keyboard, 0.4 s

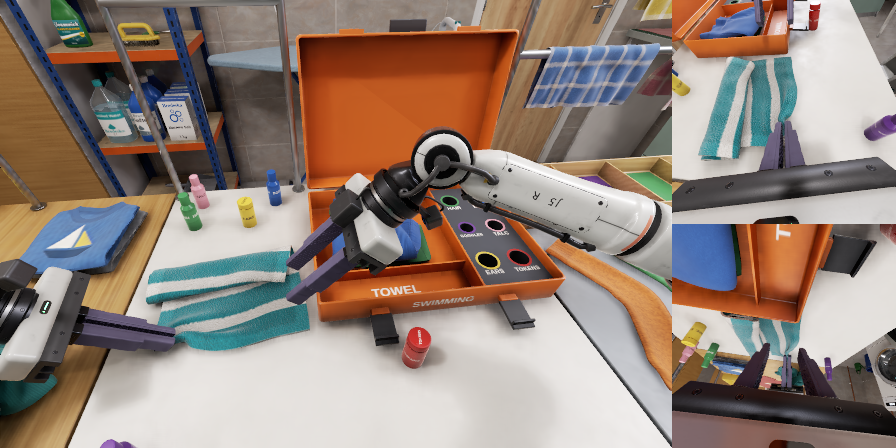R -57 364 284, -67 74 -8, 12 1 -99, 52. L -263 445 231, 65 73 21, 31 0 -95, 5. Base. Head -5 42. Camera 1267, 0 67 74, 100 0 0

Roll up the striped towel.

R> a15 f15 s8 q1 z3 L> a13 r5 e1 x5
